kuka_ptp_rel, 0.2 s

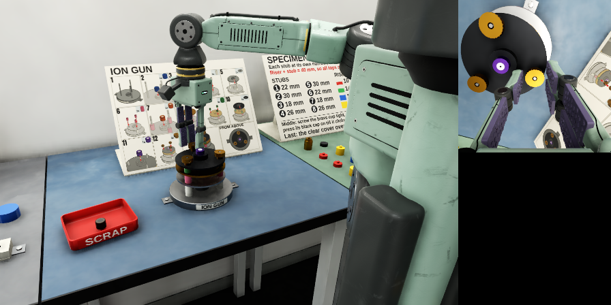R joints 37 110 -84 98 111 -93 124, 711 128 125, 0 0 -100, 88 48 0, 30. Torso joints 596. Base. Camera -15 299 418, 86 -31 -40, -34 -94 1

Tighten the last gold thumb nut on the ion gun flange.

PTP_REL {A1 0.06, A2 0.05, A3 0.09, A4 -0.04, A5 0.06, A6 -0.09, A7 -0.07}
GRIP(37.0)
